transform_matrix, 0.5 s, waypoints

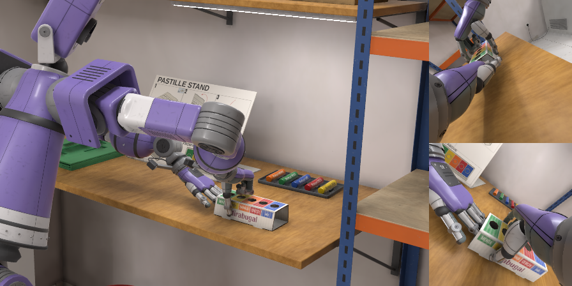R 425 -330 889, 23 0 -97, 97 1 23, 51, tips 14 1 124, 14 89 125, 6 45 63, -10 44 55. L 419 -212 826, 0 -17 -99, -2 98 -17, 30, tips 55 -104 74, 27 -144 97, 4 -154 101, -18 -145 97. Base. Camera -1080 -1342 1561, 78 57 -27, 59 -80 2
right matrix: -0.007 0.974 0.227 0.425 1.000 0.007 -0.002 -0.330 -0.003 0.227 -0.974 0.889; gripper: 0.051; thumb: 0.014 0.001 0.124; index: 0.014 0.089 0.125; middle: 0.006 0.045 0.063; ring: -0.010 0.044 0.055
left matrix: -1.000 -0.016 0.000 0.419 -0.015 0.985 -0.172 -0.212 0.003 -0.172 -0.985 0.826; gripper: 0.030; thumb: 0.055 -0.104 0.074; index: 0.027 -0.144 0.097; middle: 0.004 -0.154 0.101; ring: -0.018 -0.145 0.097
base: 0.000 0.000 0.000

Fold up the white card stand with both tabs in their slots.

right matrix: -0.005 0.986 0.169 0.428 1.000 0.005 -0.002 -0.332 -0.003 0.169 -0.986 0.892; gripper: 0.036; thumb: 0.015 0.019 0.124; index: 0.016 0.075 0.125; ring: -0.010 0.043 0.056
left matrix: -1.000 -0.014 -0.013 0.419 -0.013 0.994 -0.106 -0.206 0.015 -0.105 -0.994 0.813; gripper: 0.015; index: 0.027 -0.143 0.097; middle: 0.006 -0.125 0.123
